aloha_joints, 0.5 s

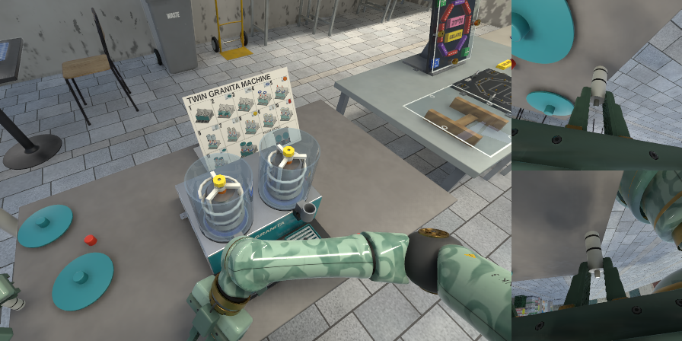R joints 54 11 -93 102 98 -69 -35, 200 110 102, -49 47 -73, -69 -73 -1, 19. L joints 56 96 -105 118 31 -52 129, 284 547 84, 32 35 -88, -74 68 0, 18. Torso joints 316. Base. Head 0 49. Camera 152 0 656, 66 0 -75, 0 -100 0
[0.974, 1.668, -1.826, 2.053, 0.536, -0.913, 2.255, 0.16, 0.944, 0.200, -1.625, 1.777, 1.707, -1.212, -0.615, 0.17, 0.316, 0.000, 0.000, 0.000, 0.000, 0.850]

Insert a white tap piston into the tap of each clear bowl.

[0.920, 1.578, -1.833, 2.280, 0.426, -1.151, 2.325, 0.00, 1.080, 0.487, -1.521, 2.077, 1.781, -1.199, -0.428, 0.00, 0.316, 0.000, 0.000, 0.000, -0.001, 0.850]
